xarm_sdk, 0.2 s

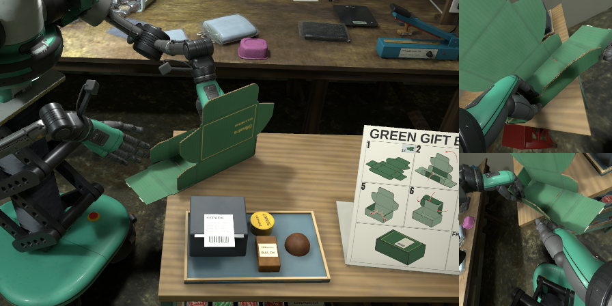R 359 -32 897, -42 79 -45, 84 16 -52, 30, tips 56 104 74, 27 143 97, 4 153 102, -18 145 98, -39 121 88. L 557 109 859, -4 3 -100, -78 62 5, 0, tips 16 -40 124, 22 -53 126, 4 -51 124, -12 -47 121, -28 -49 109. Base. Camera 976 -828 1639, -27 72 -64, 92 39 6
right.set_servo_cartesian([358.6, -31.7, 896.9, -131.1, -46.7, 60.7])
right.set_gripper_position(262)
right.move_thumb(55.6, 103.7, 74.1)
right.move_index(26.6, 143.3, 96.9)
right.move_middle(4.1, 153.3, 101.6)
right.move_ring(-17.9, 144.6, 97.6)
right.move_little(-39.5, 121.0, 87.7)
left.set_servo_cartesian([557.3, 109.2, 859.1, 177.2, 0.1, -128.6])
left.set_gripper_position(0)
left.move_thumb(16.0, -40.0, 123.6)
left.move_index(21.7, -52.6, 125.6)
left.move_middle(4.0, -50.8, 123.6)
left.move_ring(-12.4, -47.5, 120.8)
left.move_little(-28.0, -49.3, 108.9)
base.move(0.0, 0.0, 0.0)

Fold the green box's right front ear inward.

right.set_servo_cartesian([385.9, -27.2, 896.3, -131.6, -46.6, 60.5])
right.move_thumb(55.5, 103.4, 74.8)
right.move_index(26.6, 143.0, 97.5)
right.move_ring(-17.9, 144.7, 97.5)
right.move_little(-39.5, 120.0, 88.7)
left.set_servo_cartesian([557.1, 109.5, 848.4, 176.5, -0.1, -128.7])
left.move_thumb(19.2, -71.5, 107.0)
left.move_index(19.7, -33.7, 116.6)
left.move_middle(5.0, -44.8, 120.6)
left.move_ring(-11.7, -44.5, 119.4)
base.move(0.1, -0.1, 0.0)
